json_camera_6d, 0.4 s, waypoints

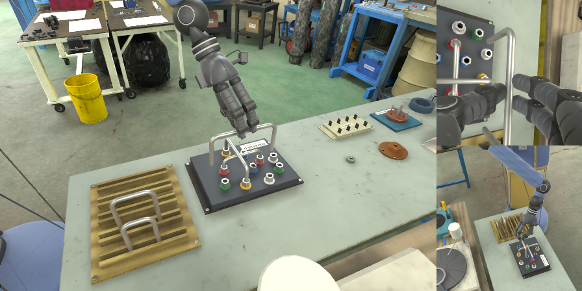R 58 -43 614, 44 87 24, 30 11 -95, 4, tips 0 -14 176, 15 12 178, -15 12 178. Camera 562, -1 -78 -63
{"arm": {"position": [0.058, -0.043, 0.614], "rotation": [0.847, -0.489, 0.209, 0.297, 0.110, -0.948], "gripper": 0.004, "thumb": [0.000, -0.014, 0.176], "index": [0.015, 0.012, 0.178], "middle": [-0.015, 0.012, 0.178]}}

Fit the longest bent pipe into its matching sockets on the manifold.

{"arm": {"position": [0.091, -0.010, 0.655], "rotation": [0.839, -0.506, 0.199, 0.290, 0.107, -0.951], "gripper": 0.000, "thumb": [0.000, 0.008, 0.165], "index": [0.015, -0.004, 0.170], "middle": [-0.015, -0.004, 0.170]}}
